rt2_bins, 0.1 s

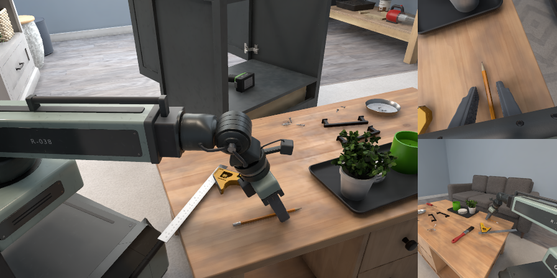R 294 -582 440, 30 -31 -90, -72 -69 0, 34. Camera -276 -731 994, 74 42 -52, 47 -88 -5

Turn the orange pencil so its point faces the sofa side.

0 128 128 128 128 129 128 255
